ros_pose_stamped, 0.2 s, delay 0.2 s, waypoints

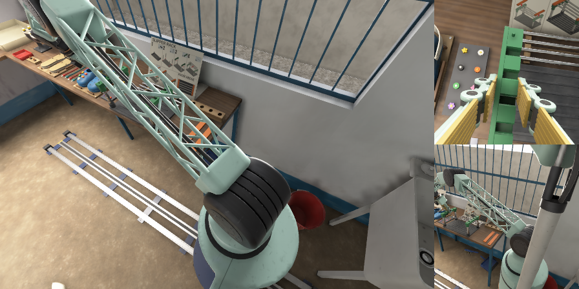R 1050 -374 193, 0 -47 -88, -100 1 0, 33. Base. Camera 17 147 843, 29 -50 -81, -86 -50 0
pose: {position: {x: 1.0500, y: -0.3744, z: 0.1930}, orientation: {x: 0.683, y: -0.689, z: 0.171, w: 0.173}}
gripper: {position: 0.0331}
base: {forward: 0.0000, left: 0.0000, turn_left: 0.000}

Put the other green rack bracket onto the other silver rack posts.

pose: {position: {x: 1.0500, y: -0.3744, z: 0.1890}, orientation: {x: 0.681, y: -0.690, z: 0.172, w: 0.175}}
gripper: {position: 0.0014}
base: {forward: 0.0001, left: 0.0000, turn_left: 0.000}
